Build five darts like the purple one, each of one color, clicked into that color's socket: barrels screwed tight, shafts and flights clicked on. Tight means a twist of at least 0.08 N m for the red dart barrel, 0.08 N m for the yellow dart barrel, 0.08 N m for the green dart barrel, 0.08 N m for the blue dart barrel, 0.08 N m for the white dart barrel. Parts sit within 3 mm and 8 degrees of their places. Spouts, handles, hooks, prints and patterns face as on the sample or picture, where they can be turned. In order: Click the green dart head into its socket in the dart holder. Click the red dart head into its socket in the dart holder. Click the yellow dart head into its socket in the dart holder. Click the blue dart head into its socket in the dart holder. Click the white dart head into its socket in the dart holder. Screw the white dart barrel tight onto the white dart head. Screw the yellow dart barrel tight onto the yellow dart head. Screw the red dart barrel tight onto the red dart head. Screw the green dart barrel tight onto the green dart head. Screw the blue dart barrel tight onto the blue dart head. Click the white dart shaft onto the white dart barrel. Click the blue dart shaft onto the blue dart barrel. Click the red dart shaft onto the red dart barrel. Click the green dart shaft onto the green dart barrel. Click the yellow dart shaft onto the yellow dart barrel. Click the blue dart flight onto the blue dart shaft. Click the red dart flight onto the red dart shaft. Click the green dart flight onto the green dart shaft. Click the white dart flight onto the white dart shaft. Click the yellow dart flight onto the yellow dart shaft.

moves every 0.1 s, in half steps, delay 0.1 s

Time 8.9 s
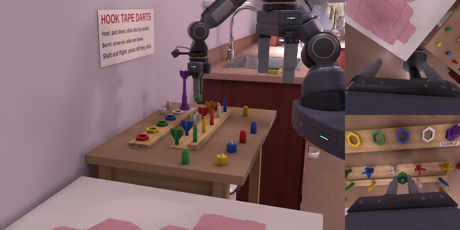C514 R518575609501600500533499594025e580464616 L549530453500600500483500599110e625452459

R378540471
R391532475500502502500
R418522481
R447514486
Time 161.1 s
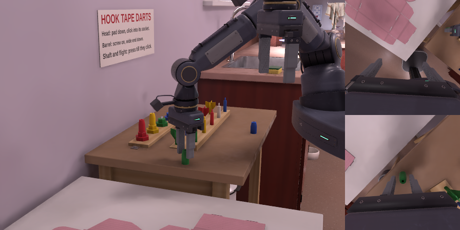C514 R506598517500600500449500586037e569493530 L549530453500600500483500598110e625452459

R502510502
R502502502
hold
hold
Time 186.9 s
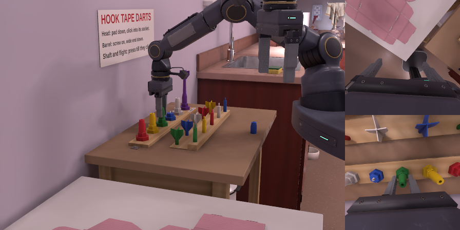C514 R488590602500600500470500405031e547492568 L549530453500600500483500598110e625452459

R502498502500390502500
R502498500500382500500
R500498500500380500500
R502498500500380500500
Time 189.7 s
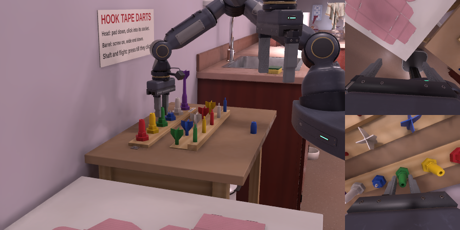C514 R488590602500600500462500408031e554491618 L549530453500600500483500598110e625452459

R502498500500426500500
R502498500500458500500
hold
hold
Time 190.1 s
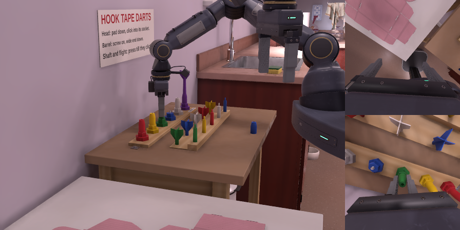C514 R488590602500600500506500400021e554492620 L549530453500600500483500598110e625452459

hold
hold
hold
R502500500500528500500
R502500500500558500500
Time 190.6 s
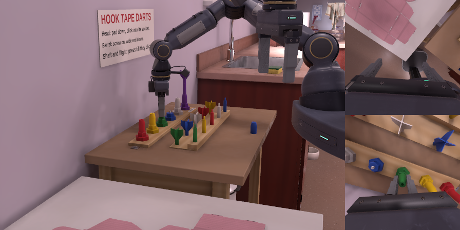C514 R488590603500600500499500400021e554491619 L549530453500600500483500598110e625452459

R502500500500588500500
R502500500500608500500
R502500500500618500500
R502500500500622500500
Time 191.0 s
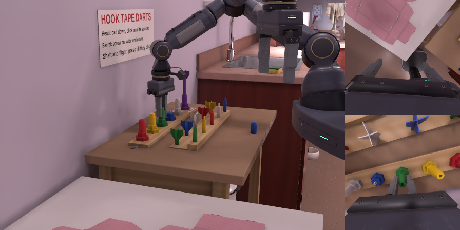C514 R488590603500600500441500420021e554490616 L549530453500600500483500598110e625452459

R502500500500622500500
R502500500500620500500
R502500500500620500500
R502500500500622502500
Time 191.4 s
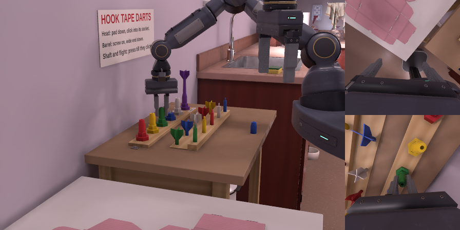C514 R488590603501600500400501495021e553487610 L549530453500600500483500598110e625452459

R502500500500624502500
R502500500500620500500
R500500500500620500500
R500500500500622500500
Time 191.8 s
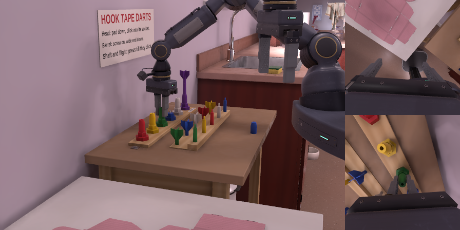C514 R488590602500600500443500582021e552485602 L549530453500600500483500598110e625452459

R500500500500622500500
R500500500502622500500
R500500500502620500500
R500500502502622500500
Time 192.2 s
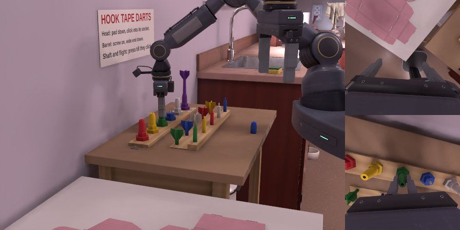C514 R488590602500600500517500599021e551484597 L549530453500600500483500598110e625452459

R502500502500622500500
R502500502500620500500e493506457
R502500502502622500500
R502500502502620500500
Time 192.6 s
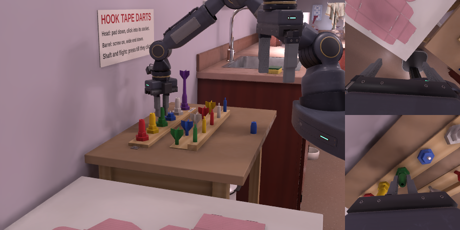C514 R488590602500600499587500548021e550485589 L549530453500600500483500598110e625452459

R502500502502620500500
R502500502500622500500
R502500502500622500500
R502500502500624500500
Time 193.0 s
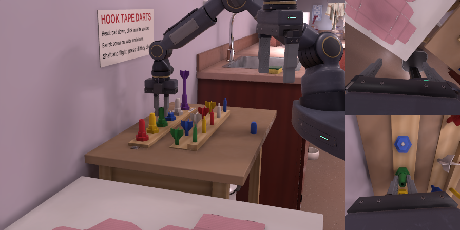C514 R488590602500600499593500463021e549486581 L549530453500600500483500598110e625452459

R502500502502622500500
R502500502502620500500
R502500500500624500500
R502500500500622500500
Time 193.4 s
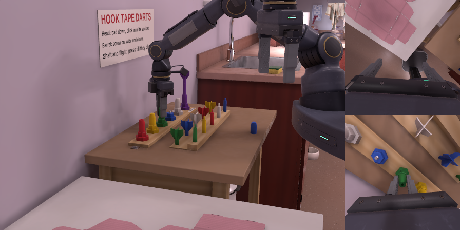C514 R488590602500600500520500402021e548490572 L549530453500600500483500598110e625452459

R502500502500602500500
R502500502500576500500
R502500502500542500500
R502500502500518500500
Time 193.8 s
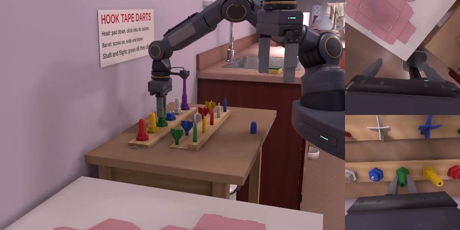C514 R488590602500600500465500406021e547493568 L549530453500600500483500598110e625452459

hold
hold
R502500502500500500516
hold
hold
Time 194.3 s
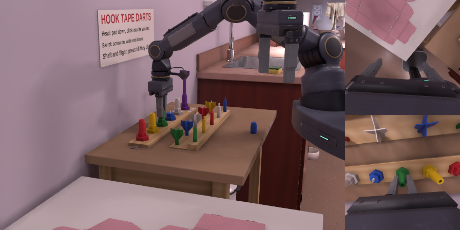C514 R488590602500600500463500407020e547493568 L549530453500600500483500598110e625452459

hold
hold
R502490500
R502480500500494500500
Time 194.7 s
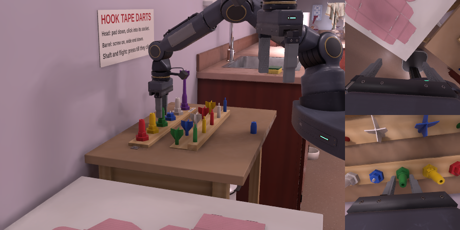C514 R488590603500600500463500407036e547493568 L549530453500600500483500599110e625452459

R502464500500470500500
R504450499500442500500
R520448497500412502500
R541454493500392500500
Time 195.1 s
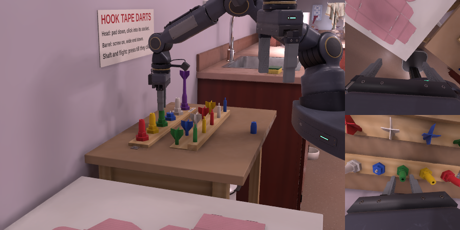C514 R489582602500600500492500400036e549488569 L549530453500600500483500598110e625452459

R571470486500382500500e551430514
R592486483500384500500
R608494480500384500500
R616496479500382500500
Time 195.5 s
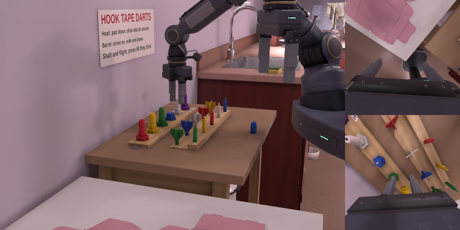C514 R505577599500600500569500428036e561473573 L549530453500600500483500598110e625452459

R622498478500378498500
R622500478500380498500
R622500476500382498500
R622500476500380500500
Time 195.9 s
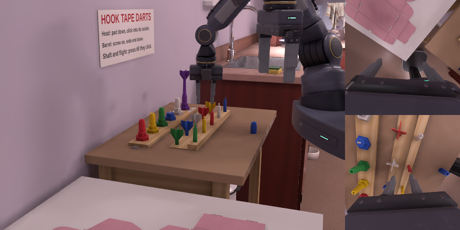C514 R534577594500600500598500520036e582456586 L549530453500600500483500598110e625452459

R618502479500384500500
R618510481502384498500
R612536480502382498500
R598558482500388498500
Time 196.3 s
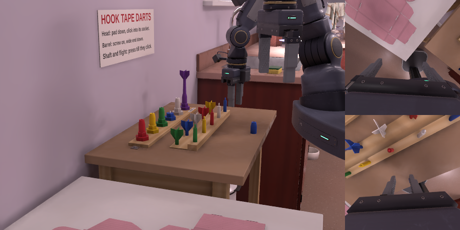C514 R558580589499600500547500588036e593452595 L549530453500600500483500598110e625452459

R569556489500416498500
R545542493500444500500
R524524496500472500500
R510506498
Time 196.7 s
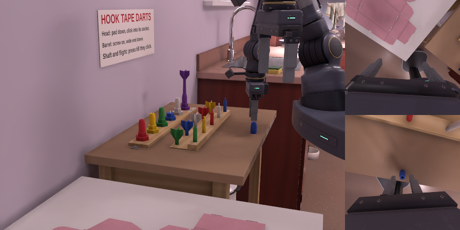C514 R568590587500600500504500600036e585455593 L549530453500600500483500598110e625452459

hold
hold
R500500502500500500500
hold
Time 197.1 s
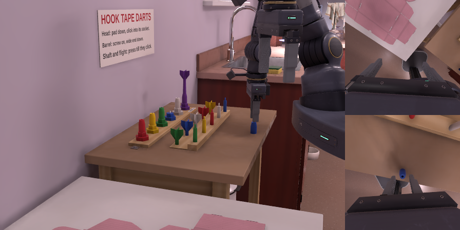C514 R569590587500600500504500600036e585455593 L549530453500600500483500598110e625452459

R500508502
R500526502
R502540500
R502542500
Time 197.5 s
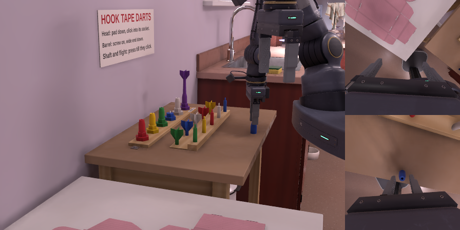C514 R568595587500600500504500600036e578459590 L549530453500600500483500598110e625452459

R502530500500500500464
R502516502
hold
hold
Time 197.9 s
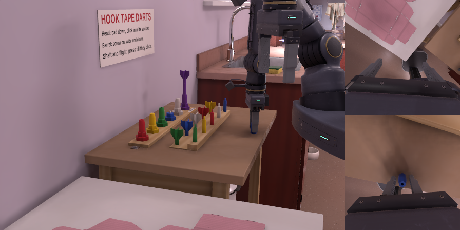C514 R568599587500600500504500600031e572462588 L549530453500600500483500598110e625452459

hold
hold
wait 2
R498492502500496500500
R494484503500488500500
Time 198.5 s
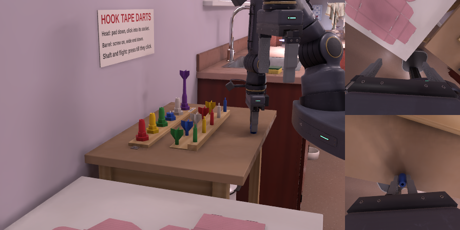C514 R568599587500600500503500600020e572462588 L549530453500600500483500598110e625452459

R478470512500460500500
R459456521500430500500
R436446533500410500500
R420436541500396500500
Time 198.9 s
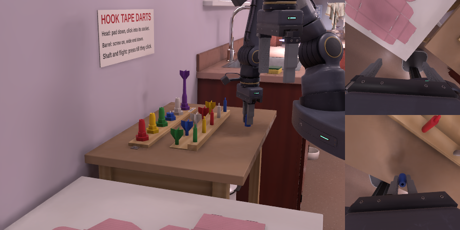C514 R562592590500600500467500595020e579458596 L549530453500600500483500598110e625452459

R410430547500392500500
R406430546500390500500
R406438546500392500500
R404448546500390500500
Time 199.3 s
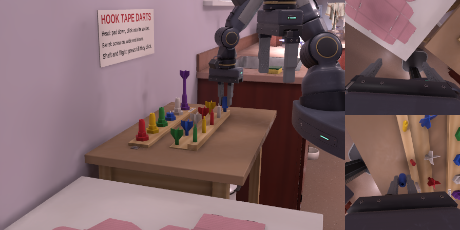C514 R542578600501600500410500543020e589458612 L549530453500600500483500598110e625452459

R401458549498384502500
R399474549498382502500
R397490551500382502500
R397506551502382502500
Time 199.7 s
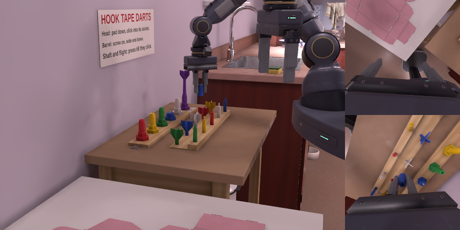C514 R518570612501600500413500452020e580465619 L549530453500600500483500598110e625452459

R402524548500382502500
R412540543500382502500
R432542533500398502500
R455532522500426502500
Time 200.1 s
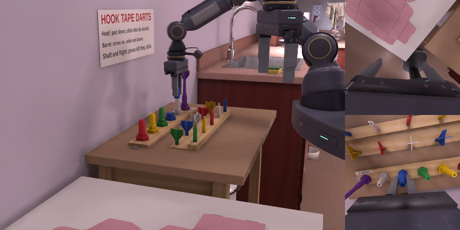C514 R499577621501600500476500403020e567480626 L549530453500600500483500598110e625452459

R478518512500456502500
R492506503
hold
hold
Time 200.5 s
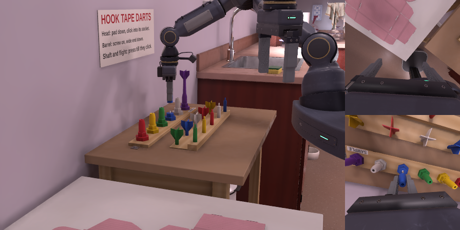C514 R496580623500600500495500400020e565484628 L549530453500600500483500599110e625452459

hold
R502498500
R502500500
R502516500
R504532499
R504536499
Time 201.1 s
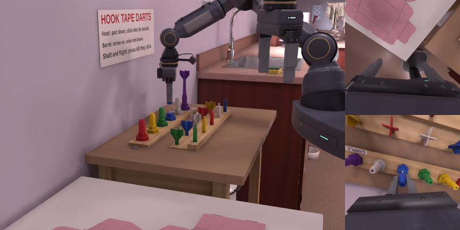C514 R496582623500600500495500400020e564484628 L549530453500600500483500598110e625452459

R502530498
R502524498
R502516500
R502508500
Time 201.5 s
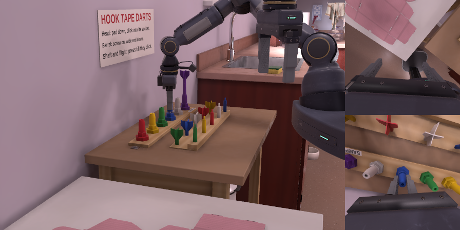C514 R496588622500600500495500400020e562488628 L549530453500600500483500598110e625452459

hold
hold
R502504500500528500500
R502504500500560500500
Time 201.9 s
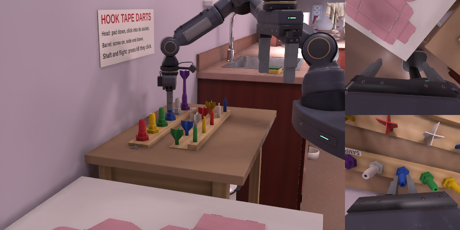C514 R496588622500600500487500401020e562488628 L549530453500600500483500598110e625452459

R502504500500590500500
R502504500500612500500
R502504500500620500500
R502504500500622500500
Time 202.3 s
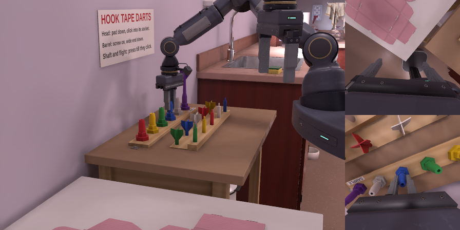C514 R496589622500600500423500436020e560485623 L549530453500600500483500598110e625452459

R502504500500624500500
R502504500500622500500
R502504500500624500500
R502504500500622500500
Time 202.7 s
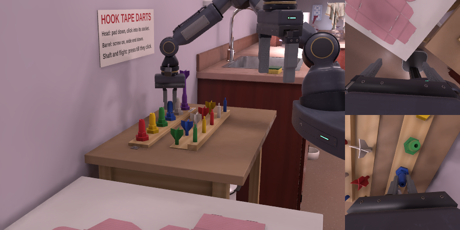C514 R496589622500600500402500519020e559483617 L549530453500600500483500598110e625452459

R502504500500624500500
R502504500500624500500
R502504500500624500500
R502504500500622500500
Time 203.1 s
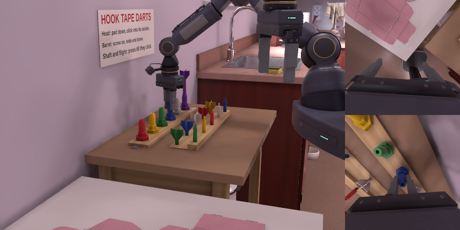C514 R496589622500600500454500589020e557482611 L549530453500600500483500598110e625452459

R502504500500622502500
R502504500500622502500
R500504500500624500500
R500504500500626500500
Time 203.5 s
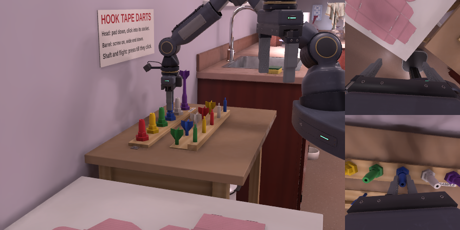C514 R496589622500600500529500596020e555481605 L549530453500600500483500598110e625452459

R500504500500624500500
R502504500500624502500
R502504500500624502500
R502504502500624500500
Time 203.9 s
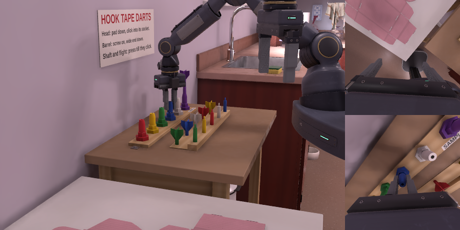C514 R496589622500600500597500526020e552482596 L549530453500600500483500598110e625452459

R500504502500622500500
R500504502500624500500
R500504500500622500500
R502504500502624500500
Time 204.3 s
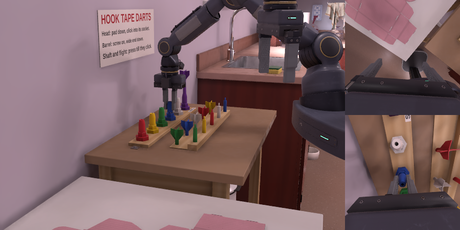C514 R496589622500600499587500451020e551484591 L549530453500600500483500598110e625452459

R502504500502624500500
R502504502500624500500
R502504502500622500500
R502504502500618500500
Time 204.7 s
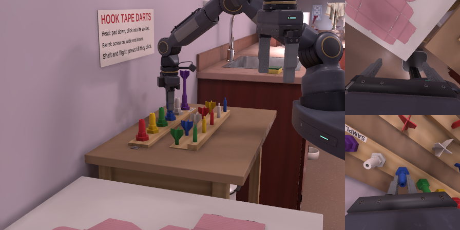C514 R496589622500600500505500400020e548488582 L549530453500600500483500598110e625452459

R502504502500602500500
R502504500500578500500
R502504500500546500500
R502504500500516500500
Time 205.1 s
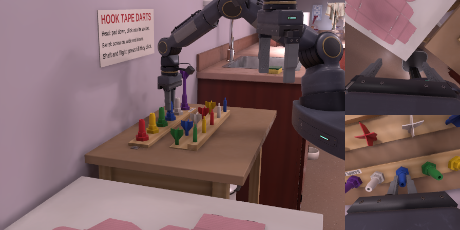C514 R496589622500600500450500413020e547491577 L549530453500600500483500598110e625452459

R502504500500504500500
hold
hold
R502504502500500500511
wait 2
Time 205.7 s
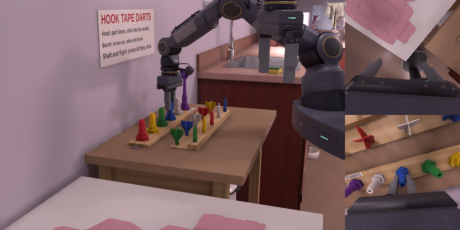C514 R496589622500600500449500414020e547491577 L549530453500600500483500598110e625452459

hold
hold
hold
R502498498500496500500
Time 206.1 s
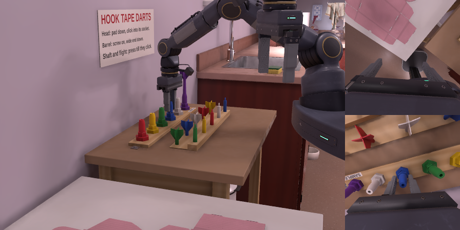C514 R496590623500600500449500414031e546491577 L549530453500600500483500598110e625452459

R500496498500474500500
R500496500500444500500
R502496502500412500500e505488517
R502496502500390500500
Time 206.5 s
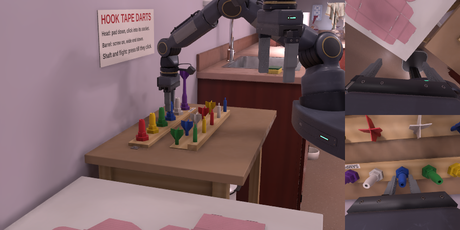C514 R496589622500600500484500401031e547489580 L549530453500600500483500599110e625452459

R502498500500382500500
R502498500500382500500
R502498500500378500500
R502498502500380500500
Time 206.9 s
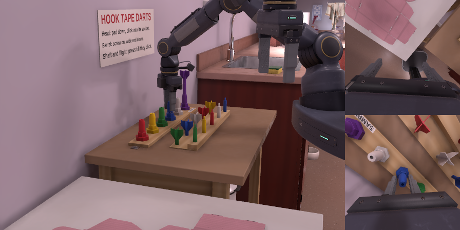C514 R496589622500600500565500424031e549485587 L549530453500600500483500598110e625452459

R502498500498378500500
R502498500498380500500
R502498500500380500500
R502498500500378500500
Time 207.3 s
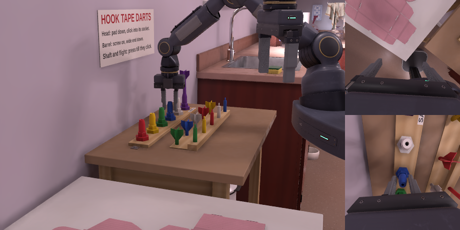C514 R496589622500600500600500493031e551483593 L549530453500600500483500598110e625452459

R502498500500380500500
R502498500500378500500
R502498500500380500500
R502498500500378500500
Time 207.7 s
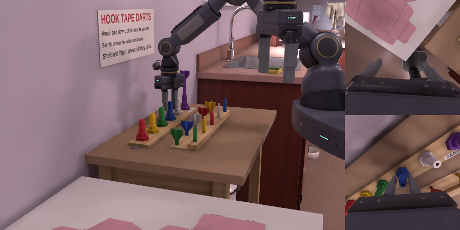C514 R496589622500600500560500580031e554482602 L549530453500600500483500598110e625452459

R502498502500378500500
R504500499500380500500
R502498500500382500500
R502498500500380500500
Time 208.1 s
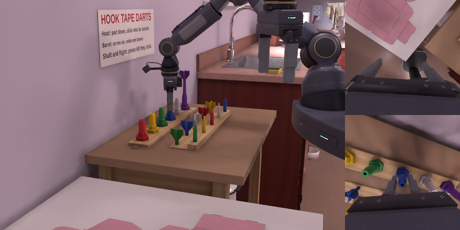C514 R496589622500600500475500597031e557482610 L549530453500600500483500598110e625452459

R502498500500380500500
R502500500500378500500
R502498500500376500500e506510525
R502498500500380500500
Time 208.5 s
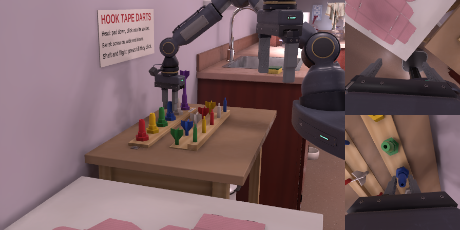C514 R496589623500600500408500540031e558483617 L549530453500600500483500598110e625452459

R502498498500382500500
R502498500500380500500
R502498500500378500500
R502498500500380500500
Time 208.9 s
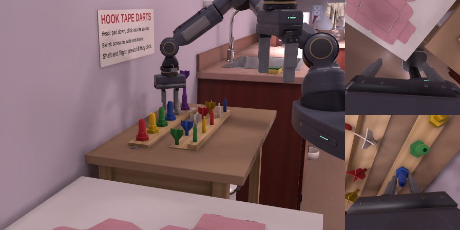C514 R496589622500600500406500465031e560485621 L549530453500600500483500599110e625452459

R502498500500380500500
R502498500500380500483
R502500500498400500500
R502500500498426500500
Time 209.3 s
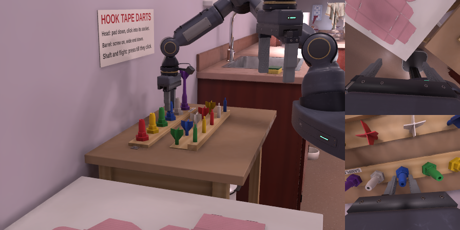C514 R496589622500600500473500404031e562488628 L549530453500600500483500598110e625452459

R502498500500460500500
hold
R502498500500498500500
R502498500500500500493
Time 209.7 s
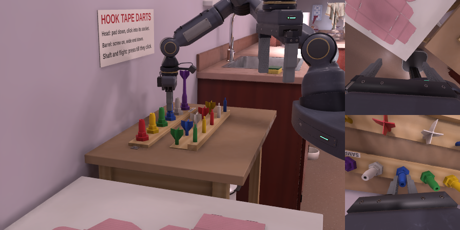C514 R496589622500600500491500400021e562489629 L549530453500600500483500598110e625453459

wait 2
R502498500500526500500
R502498500500558500500
R502500500500588500500
R502500500500608500500
